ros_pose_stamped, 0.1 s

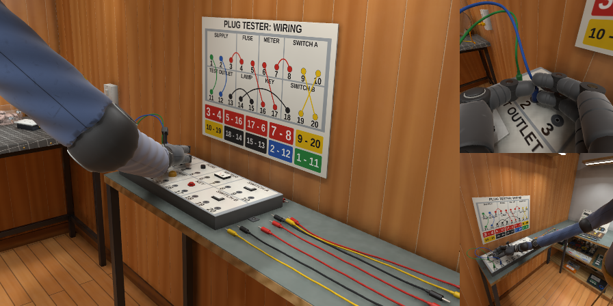R 828 266 70, 49 84 -23, 86 -51 -4, 0, tips 0 -14 160, 15 3 159, -15 12 161. Base. Camera 244 -1148 546, 47 83 -30, 87 -49 1
pose: {position: {x: 0.8276, y: 0.2656, z: 0.0697}, orientation: {x: -0.688, y: -0.377, z: -0.532, w: 0.320}}
gripper: {position: 0.0000}
thumb: {thumb_x: 0.0000, thumb_y: -0.0141, thumb_z: 0.1604}
index: {index_x: 0.0152, index_y: 0.0033, index_z: 0.1594}
middle: {middle_x: -0.0152, middle_y: 0.0119, middle_z: 0.1610}
base: {forward: 0.0000, left: 0.0000, turn_left: 0.000}

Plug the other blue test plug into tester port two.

pose: {position: {x: 0.8276, y: 0.2653, z: 0.0698}, orientation: {x: -0.688, y: -0.377, z: -0.532, w: 0.319}}
thumb: {thumb_x: 0.0000, thumb_y: -0.0106, thumb_z: 0.1569}
index: {index_x: 0.0152, index_y: 0.0063, index_z: 0.1589}
middle: {middle_x: -0.0152, middle_y: 0.0094, middle_z: 0.1585}
base: {forward: -0.0001, left: 0.0000, turn_left: 0.000}
